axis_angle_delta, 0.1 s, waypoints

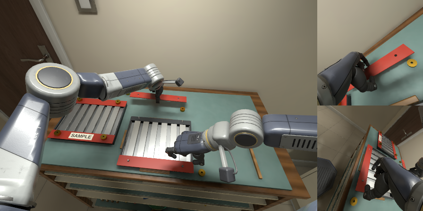R 329 -109 959, -1 0 -100, 37 93 -1, 33, tips 15 13 109, 15 80 110, 6 43 74, -10 40 66, -22 39 59. L 674 -53 926, 0 0 -100, -98 18 0, 22, tips 17 -21 107, 17 -71 108, 6 -45 62, -10 -43 56, -22 -42 51. Base. Camera 115 -7 1455, 69 -5 -72, -8 -100 0

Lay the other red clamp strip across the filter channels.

right position: -0.2 -3.0 0.0; rotation: 0.02 0.01 1.00 20.3; gripper: 3.4; thumb: 0.0 -0.1 0.0; index: -0.1 0.0 0.1; middle: 0.0 0.1 -0.1; ring: 0.0 0.0 0.0; little: 0.0 0.0 0.0
left position: -5.0 0.4 3.0; rotation: 0.42 0.86 0.27 0.2; gripper: 0.7; thumb: 0.1 -0.8 -0.2; index: 0.1 0.8 -0.3; middle: 0.0 0.0 0.0; ring: 0.1 0.0 0.0; little: 0.0 0.0 0.0
base: 0.0 0.0 0.0
